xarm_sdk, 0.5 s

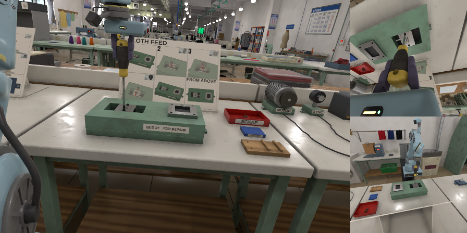R 563 -2 229, 3 -1 -100, 10 100 -1, 31. Base. Camera -56 -173 298, 93 -1 -36, 3 -100 8
arm.set_servo_cartesian([562.8, -2.2, 229.0, -179.3, 1.7, 174.5])
arm.set_gripper_position(368)
base.move(0.0, 0.0, 0.0)

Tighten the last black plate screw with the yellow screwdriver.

arm.set_servo_cartesian([575.2, -10.8, 223.2, -179.7, 1.3, 119.5])
arm.set_gripper_position(0)
